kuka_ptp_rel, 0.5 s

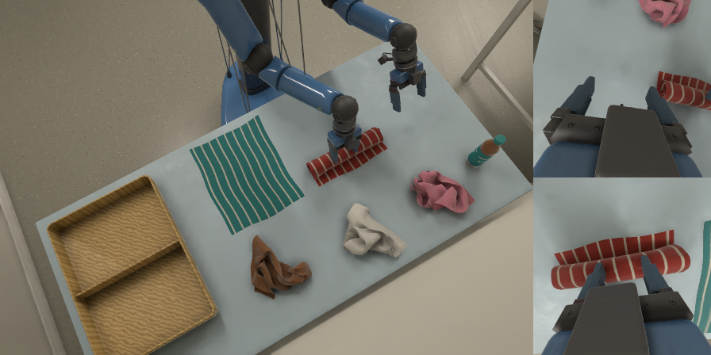R joints -23 25 79 -6 -91 22, 597 -18 66, 24 0 -97, 0 -100 0, 66. L joints 6 2 112 3 -81 0, 554 252 106, 55 0 -84, 7 -100 5, 94. Torso joints 694. Base. Camera 934 -429 1318, -29 11 -95, 48 88 -4

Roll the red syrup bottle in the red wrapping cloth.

R: PTP_REL {A1 1.05, A2 3.57, A3 -6.38, A4 0.23, A5 2.89, A6 -0.76}
